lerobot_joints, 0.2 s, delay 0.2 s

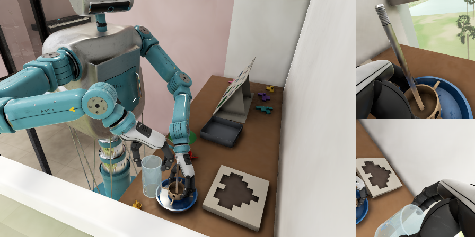R joints 97 74 -82 109 85 -63 14, 495 -331 307, 0 0 -100, 92 39 0, 49, tips 15 15 124, 24 78 125, 6 79 125. L joints 62 -4 -87 60 40 -37 65, 496 -175 46, -15 -39 -91, -93 36 0, 59, tips 15 -10 124, 21 -85 125, 4 -84 125. Torso joints 351. Base. Camera 767 -711 757, -38 74 -55, 88 47 3
{"right_j1.pos": 96.9, "right_j2.pos": 73.8, "right_j3.pos": -81.9, "right_j4.pos": 109.0, "right_j5.pos": 85.3, "right_j6.pos": -62.7, "right_j7.pos": 13.9, "right_grip.pos": 51, "right_thumb_x.pos": 15.3, "right_thumb_y.pos": 14.8, "right_thumb_z.pos": 124.2, "right_index_x.pos": 23.9, "right_index_y.pos": 78.0, "right_index_z.pos": 125.4, "right_middle_x.pos": 6.0, "right_middle_y.pos": 78.8, "right_middle_z.pos": 124.9, "left_j1.pos": 62.0, "left_j2.pos": -4.2, "left_j3.pos": -87.0, "left_j4.pos": 60.0, "left_j5.pos": 39.8, "left_j6.pos": -37.5, "left_j7.pos": 64.7, "left_grip.pos": 62, "left_thumb_x.pos": 15.4, "left_thumb_y.pos": -10.2, "left_thumb_z.pos": 124.2, "left_index_x.pos": 21.2, "left_index_y.pos": -84.7, "left_index_z.pos": 125.2, "left_middle_x.pos": 3.7, "left_middle_y.pos": -84.1, "left_middle_z.pos": 125.1, "t1.pos": 351.4, "forward.pos": 0.0, "left.pos": 0.0, "turn_left.pos": 0.0}

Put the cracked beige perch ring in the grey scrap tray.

{"right_j1.pos": 96.9, "right_j2.pos": 73.8, "right_j3.pos": -81.9, "right_j4.pos": 109.0, "right_j5.pos": 85.3, "right_j6.pos": -62.7, "right_j7.pos": 13.9, "right_grip.pos": 35, "right_thumb_x.pos": 16.3, "right_thumb_y.pos": 32.7, "right_thumb_z.pos": 121.2, "right_index_x.pos": 22.7, "right_index_y.pos": 67.6, "right_index_z.pos": 124.1, "right_middle_x.pos": 6.0, "right_middle_y.pos": 69.6, "right_middle_z.pos": 123.0, "left_j1.pos": 66.2, "left_j2.pos": -1.3, "left_j3.pos": -83.8, "left_j4.pos": 69.9, "left_j5.pos": 41.0, "left_j6.pos": -46.0, "left_j7.pos": 66.7, "left_grip.pos": 46, "left_thumb_x.pos": 15.4, "left_thumb_y.pos": -29.2, "left_thumb_z.pos": 122.2, "left_index_x.pos": 20.3, "left_index_y.pos": -71.7, "left_index_z.pos": 124.1, "left_middle_x.pos": 4.7, "left_middle_y.pos": -74.1, "left_middle_z.pos": 124.1, "t1.pos": 351.5, "forward.pos": 0.0, "left.pos": 0.0, "turn_left.pos": 0.0}
